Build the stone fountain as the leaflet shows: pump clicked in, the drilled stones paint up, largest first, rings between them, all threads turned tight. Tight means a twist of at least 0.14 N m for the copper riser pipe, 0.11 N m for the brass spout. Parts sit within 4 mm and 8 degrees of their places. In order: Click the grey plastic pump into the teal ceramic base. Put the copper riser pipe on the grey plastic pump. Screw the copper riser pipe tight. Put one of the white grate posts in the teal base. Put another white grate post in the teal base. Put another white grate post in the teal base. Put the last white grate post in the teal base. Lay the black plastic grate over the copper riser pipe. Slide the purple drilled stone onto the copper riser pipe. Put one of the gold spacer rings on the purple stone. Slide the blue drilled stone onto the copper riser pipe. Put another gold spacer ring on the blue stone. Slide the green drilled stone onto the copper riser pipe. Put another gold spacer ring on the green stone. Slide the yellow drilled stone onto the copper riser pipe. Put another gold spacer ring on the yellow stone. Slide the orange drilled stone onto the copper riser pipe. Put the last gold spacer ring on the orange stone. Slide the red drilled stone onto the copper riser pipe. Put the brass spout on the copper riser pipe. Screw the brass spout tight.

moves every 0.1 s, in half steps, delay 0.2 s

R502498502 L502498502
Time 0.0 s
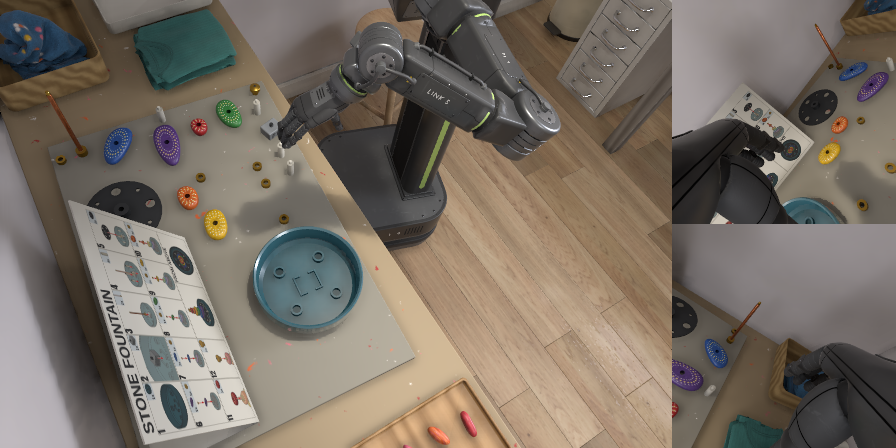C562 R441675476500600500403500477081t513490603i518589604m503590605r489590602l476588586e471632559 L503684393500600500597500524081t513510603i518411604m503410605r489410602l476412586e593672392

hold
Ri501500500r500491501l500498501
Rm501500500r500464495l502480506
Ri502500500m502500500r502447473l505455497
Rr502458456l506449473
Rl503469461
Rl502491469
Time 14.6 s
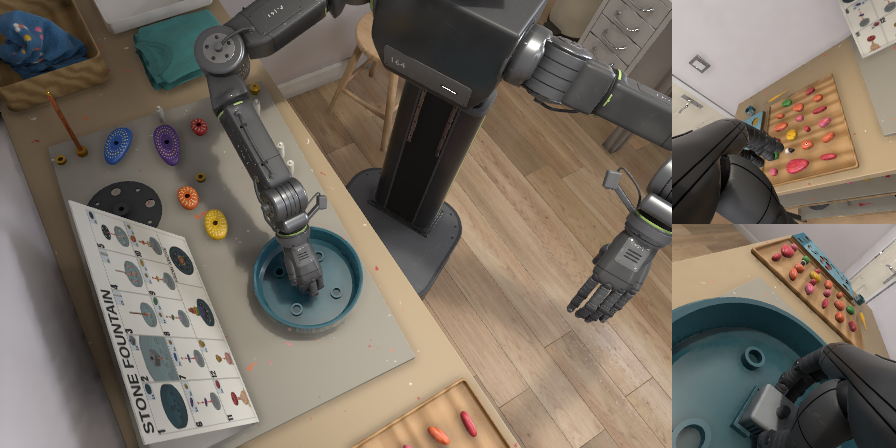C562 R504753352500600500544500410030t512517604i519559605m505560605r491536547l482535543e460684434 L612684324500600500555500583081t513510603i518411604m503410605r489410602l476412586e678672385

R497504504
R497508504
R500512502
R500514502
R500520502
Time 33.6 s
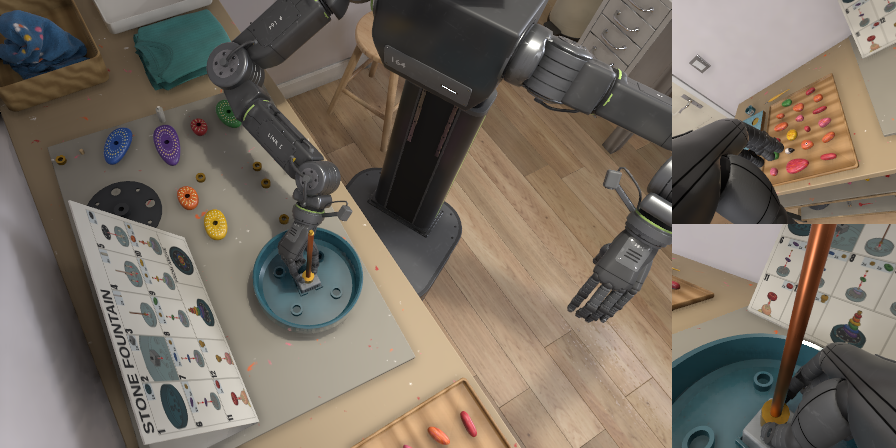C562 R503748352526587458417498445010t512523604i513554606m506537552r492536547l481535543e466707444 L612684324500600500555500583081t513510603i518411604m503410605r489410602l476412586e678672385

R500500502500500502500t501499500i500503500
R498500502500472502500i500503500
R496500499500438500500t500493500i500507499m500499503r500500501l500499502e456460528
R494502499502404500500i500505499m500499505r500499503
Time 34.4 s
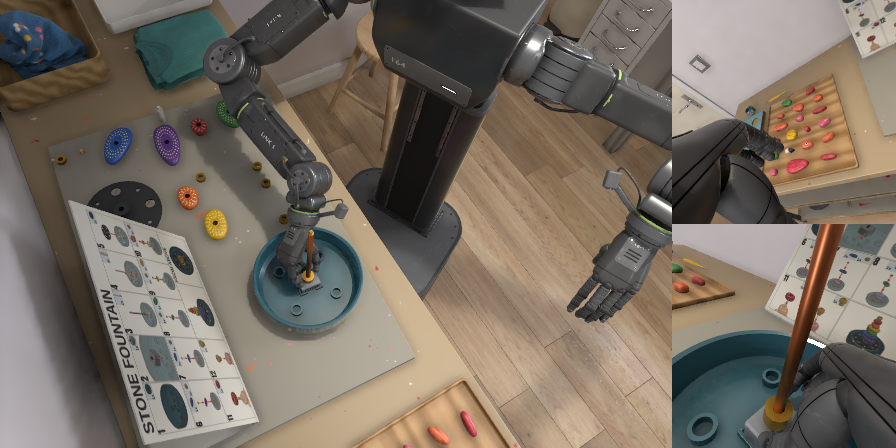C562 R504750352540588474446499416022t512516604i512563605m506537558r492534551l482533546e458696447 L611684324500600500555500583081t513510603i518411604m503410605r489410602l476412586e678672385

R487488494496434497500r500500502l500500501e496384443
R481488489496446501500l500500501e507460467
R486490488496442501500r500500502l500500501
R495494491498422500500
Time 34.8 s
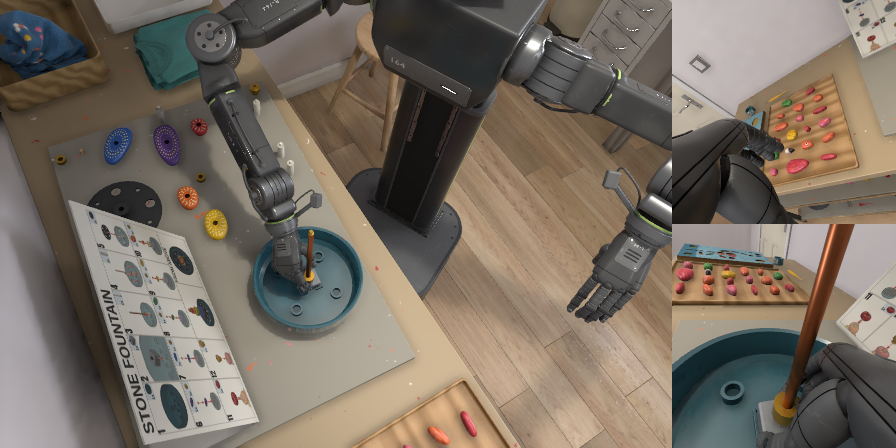C562 R504750352550587497495500400021t512516604i512563605m506536562r492534554l482533549e456679439 L612684324500600500555500583081t513510603i518411604m503410605r489410602l476412586e678672385

R501496494498396498500t500501500
R507494497499388494500t500505500i500496500
R510494497497394493500
R510494501497422493500t500504500i500496500
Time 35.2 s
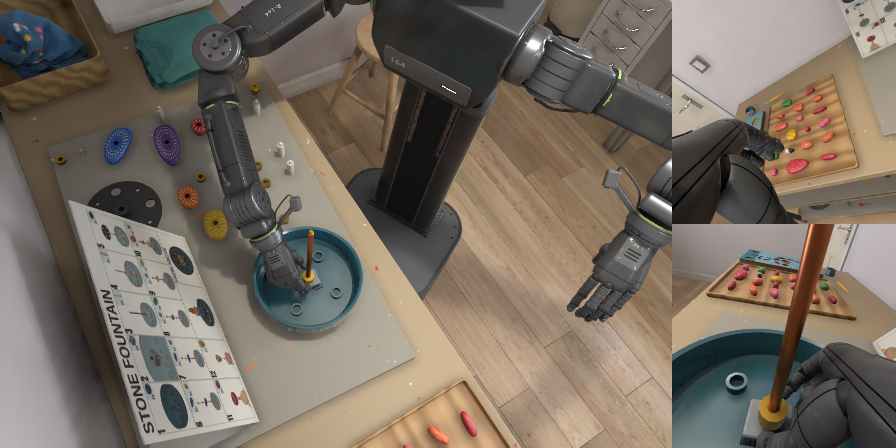C562 R502749351545588517534501406020t512517604i512562605m506536562r492534556l482533549e464691433 L611683324500600500555500583081t513510603i518411604m503410605r489410602l476412586e678672385

R507496505499454496500t500504500i500496500
R501496506t500504500i500496500
Rt500504500i500496500
Rt501500500i500499500
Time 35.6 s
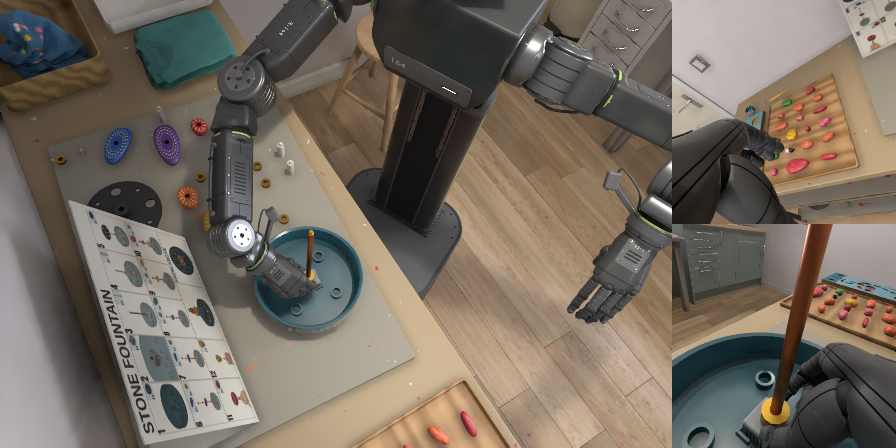C562 R504749351538586534569498428012t512522604i513557605m506536562r492534556l482533549e473692423 L612684324500600500555500583081t513510603i518411604m503410605r489410602l476412586e678672385

Rt500505498i501493498r500500499
Rt501510497i502487496m500500497r500500497l501500498
R499500504500516502500t501514496i502485495
R497498506500540502500i502486496r500500497e451498548
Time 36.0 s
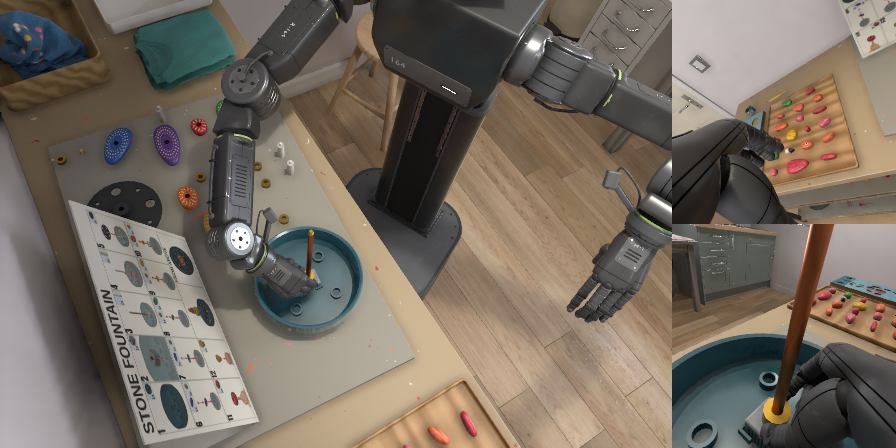C562 R503749351537586534570498429010t513524604i513556605m506536561r492534555l482533549e474692423 L611684324500600500555500583081t513510603i518411604m503410605r489410602l476412586e678672385

R495500507500570502500t501514496m500500497l500500498
R495500509500598502500r500500498e412474592
R497500510498604500500m500500497r500500498l500500498e419450583
R499498510496598497500m500500497r500500498l500501498
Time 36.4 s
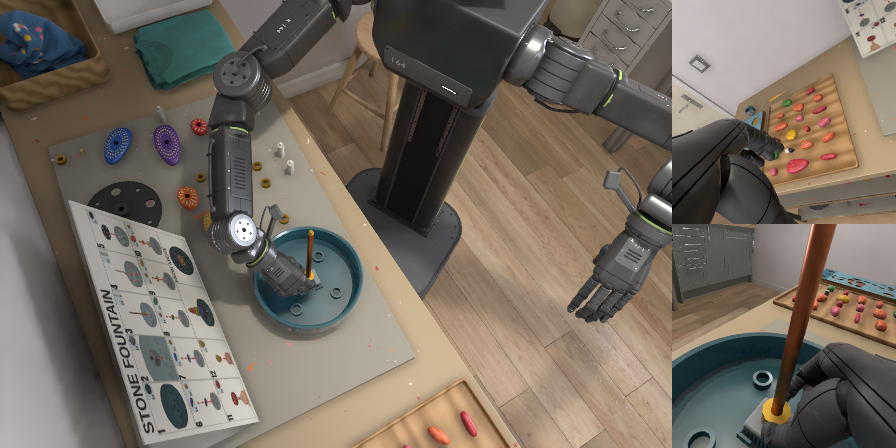C562 R503749351544587522545500411009t513524604i513555605m506537557r492534552l482533546e464691432 L612684324500600500555500583081t513510603i518411604m503410605r489410602l476412586e678672385

R499498510495584495500e464410515
R502498512497566493500m500500498r500500498l500501498
R506498513497560493500
R506498513499566496500
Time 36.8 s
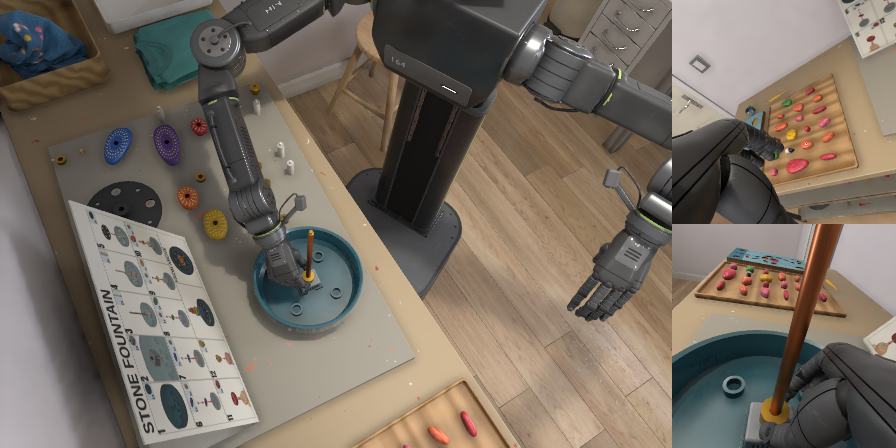C562 R503749351548588500501499400010t514523604i513553605m506537554r492534550l482534545e456679438 L612684325500600500555500583081t513510603i518411604m503410605r489410602l476412586e678671385

R505498511498582498500m500501499r499501499l500501499e506612557
R501498508496602501500e525618540
R501496506494614501500t503509497e543608512
R501496506494610501500e550584487
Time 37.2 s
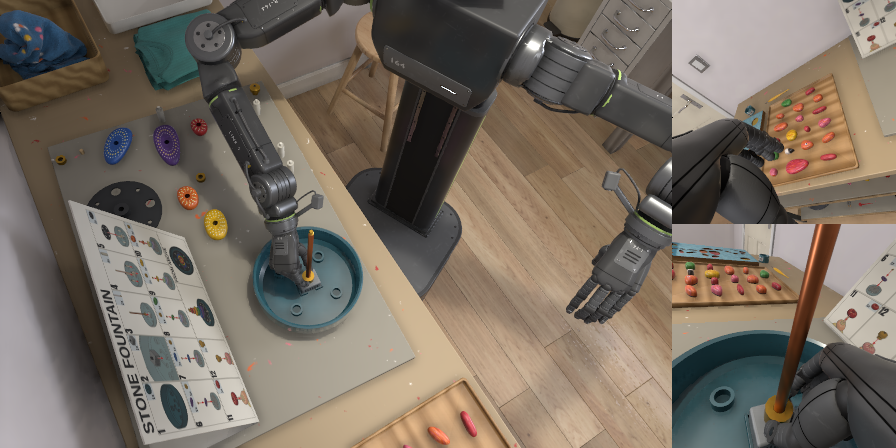C562 R504749353547587483465501406008t511527603i512557605m506537553r492534548l482535543e456691445 L611684324500600500555500583081t513510603i518411604m503410605r489410602l476412586e678672385

R501496504494592501500t501506498i501490497r500501500
R501496504496562501500t500503500i500498500r500501500e536534471
R499496504498536502500t500501500i500502500r500499500
R499498504500518500500t500501499i500503500r500499500
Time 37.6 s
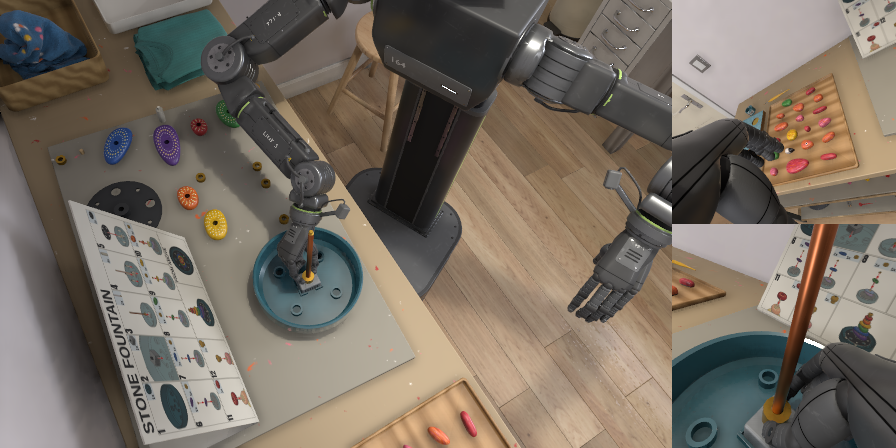C562 R504749352530587460421499439010t512524604i512556605m506538553r491535548l482535543e463702443 L612684324500600500555500583081t513510603i518411604m503410605r489410602l476412586e678671385

R500498502500502500500t500500499i500503500
R498500500500476500500t500499499i500504500
R496500499500444500500t501495500i500504500m500499502r500500502l500500501e464464525
R494502499500410500500t501493501m500500505r500500503l501497503
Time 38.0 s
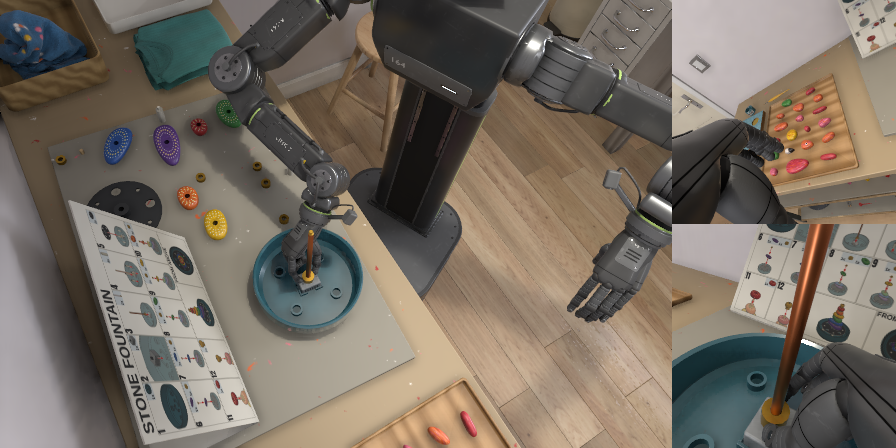C562 R504749352526587457417498445014t511523603i512560605m506538553r491534548l482535543e464703442 L611684324500600500555500583081t513510603i518411604m503410605r489410602l476412586e678672385

R494500499500388500500m499500505l500499503e450412513
R494496497498386498500m499500505r500500505l500499504
R496492497499396496500m500500504l500499503
R493490495497422495500m500500504l501499503
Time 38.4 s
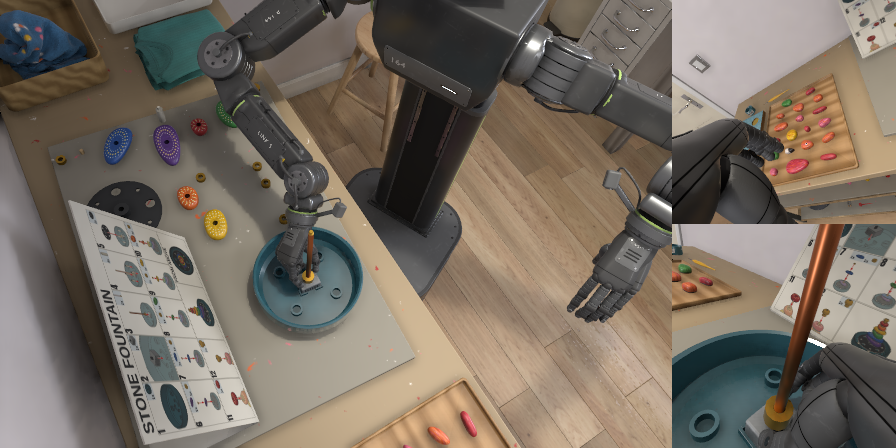C562 R504750352542587475449499414021t512516604i512563605m505537558r492534551l482534546e457691445 L611684324500600500555500583081t513510603i518411604m503410605r489410602l476412586e678672385

R485490490496446499500r500500502e504428458
R481490489496454501500e505504495
R489492494498448502500l500500501
R498494498498426500500
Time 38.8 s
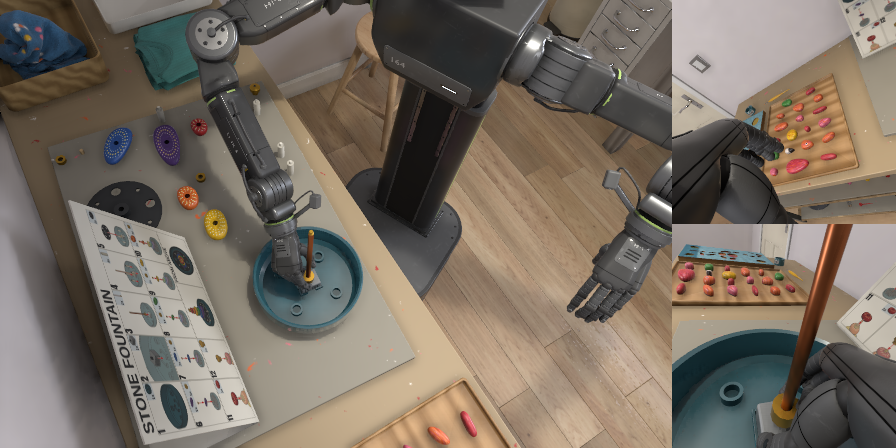C562 R504750352549587495490500400022t512516604i512563605m505537562r492534555l482533549e456678438 L612684324500600500555500583081t513510603i518411604m503410605r489410602l476412586e678672385

R503496496498402498500
R507496497499390494500t500505500i500495500
R508494497497396493500
R510494501497420493500i500495500
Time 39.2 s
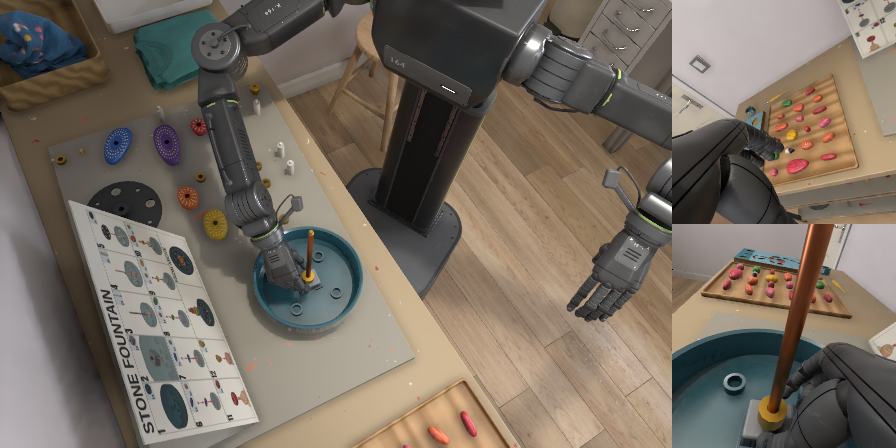C562 R502750351546588515530501405022t512516604i512563605m505537562r492534555l482533550e463690434 L611683325500600500555500583081t513510603i518411604m503410605r489410602l476412586e678672385

Rt500504500i500495500
Rt500504500i500495500
R499496504500492500500i500495500
Rt501500500i500499500
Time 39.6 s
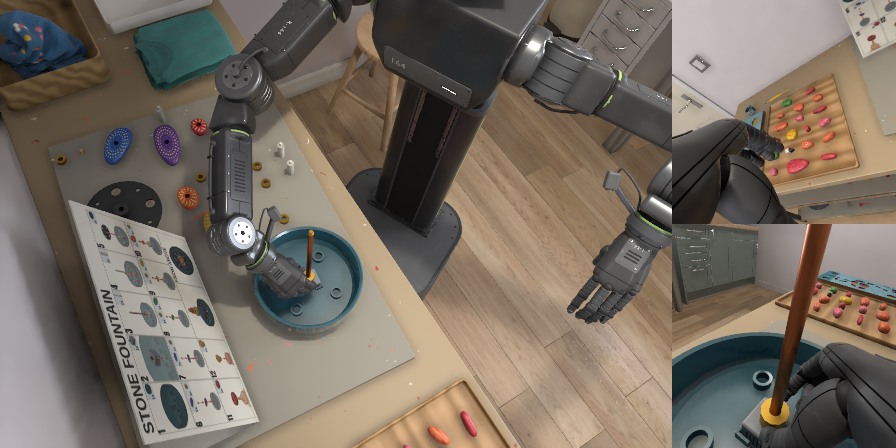C562 R504749351539586532566498425013t512521604i513556605m505537562r492534555l482533550e472693424 L612684324500600500555500583081t513510603i518411604m503410605r489410602l476412586e678672385

Rt501505499i501493498m500500499r500500499
Rt501511497i502487496m500500497r500500497l500500498
Rt501515496i502485495l501500498
R497498504500514500500m500500497
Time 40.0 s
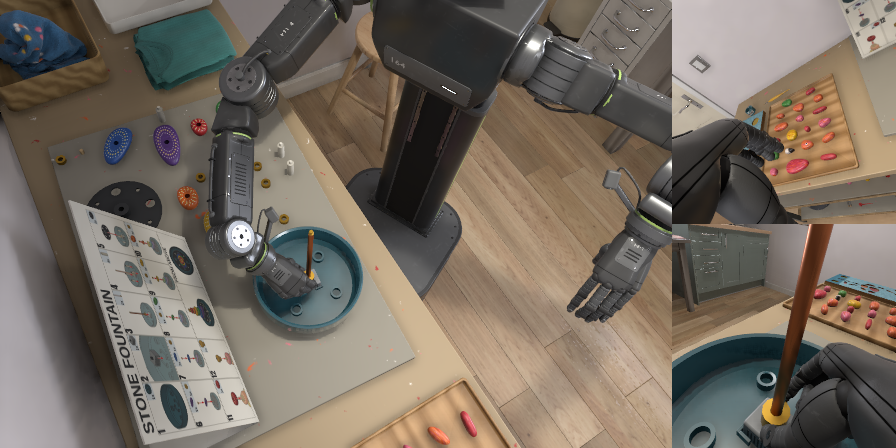C562 R503749351538586533568498426010t513523604i513555605m505537561r492534554l482533549e473693424 L611684324500600500555500583081t513510603i518411604m503410605r489410602l476412586e678672385

R497498506500538500500t501515496i502485496m500500497r500500498l501501498e455496544
R495500507500568502500r500500498
R494500511500594502500m500500497r500500498l500500498
R496500512498602500500r500500498l500500498e424452578
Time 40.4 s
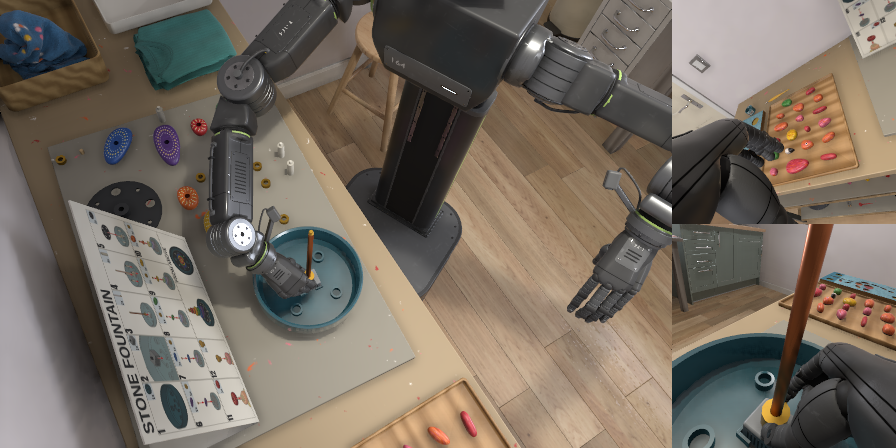C562 R503749351541586529559499419010t512523604i513554605m505537558r492534552l483533547e467692429 L612684324500600500555500583081t513510603i518411604m503410605r489410602l476412586e678672385

R498500512496594497500
R498498512497580495500m500500498r500500498l500500498e463410517
R500498512497562495500e479434505
R506500513499556494500e487496522
